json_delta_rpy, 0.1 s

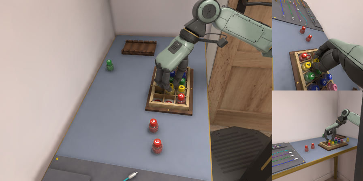R 149 398 64, 0 5 -100, -31 95 4, 13, tips 20 39 148, 31 71 149, 8 70 150, -14 52 68. Base. Camera -350 592 574, 70 -9 -71, -21 -97 -8

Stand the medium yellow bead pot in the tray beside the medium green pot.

{"arm": {"position": {"x": -0.5, "y": -0.5, "z": -1.3}, "grip": 0.00}}
